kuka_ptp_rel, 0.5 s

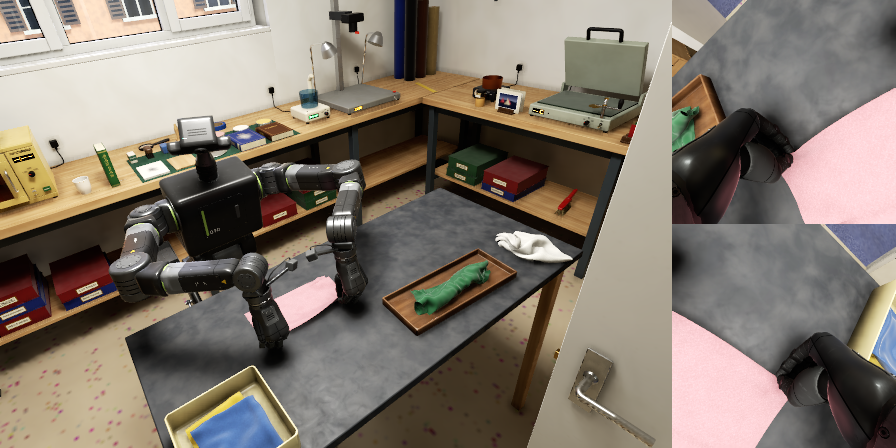R joints 106 21 -89 70 89 -88 50, 583 -81 29, -48 4 -88, 88 0 -48, 0, tips 15 49 120, 18 56 125, 4 55 124, -12 51 122, -27 53 109. L joints 112 27 -99 73 96 -83 46, 583 134 30, -48 -4 -88, -88 0 48, 0, tips 15 -44 122, 21 -56 125, 4 -54 123, -13 -50 122, -28 -52 109. Torso joints 177. Base. Camera 1300 -329 823, -70 46 -54, 59 81 -8

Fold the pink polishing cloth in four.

R: PTP_REL {A1 -0.56, A2 -1.66, A3 0.04, A4 -3.82, A5 0.69, A6 -0.90, A7 -2.21}
L: PTP_REL {A1 -0.70, A2 -1.17, A3 0.12, A4 -2.76, A5 0.38, A6 -0.51, A7 -1.63}
